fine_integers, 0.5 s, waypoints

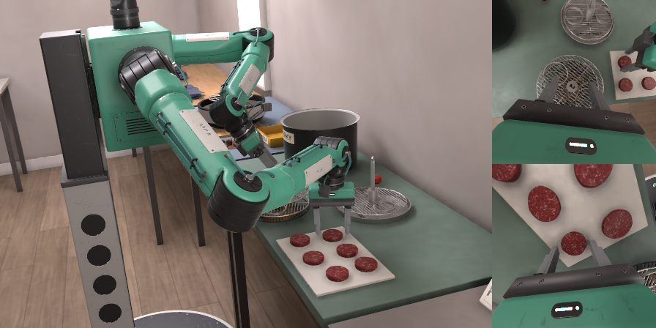R 470 -366 31, 0 0 -100, -91 40 0, 62. L 390 -154 147, 55 -13 -82, -24 -97 -1, 60. Base. Camera -40 -1515 677, 23 91 -34, 96 -28 -8
46978,-36649,3133,17137,-26306,59,6206,38984,-15387,14736,29185,-3631,9094,6015,0,0,0

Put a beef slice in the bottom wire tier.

46894,-36692,1818,17143,-26309,32,6206,38986,-15379,14733,29172,-3624,9114,6015,-15,-8,-4
